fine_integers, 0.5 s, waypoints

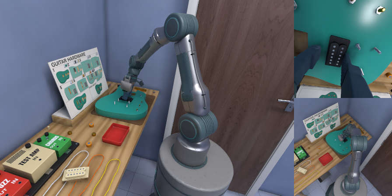R 494 -243 64, 22 13 -97, -9 99 11, 54. Base. Camera 85 601 575, 26 -84 -47, -94 -34 9
49431,-24304,6444,-1164,29096,1763,5407,0,0,0

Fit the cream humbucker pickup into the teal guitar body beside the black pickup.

48999,-20870,9203,-1151,29113,1722,5407,0,0,0
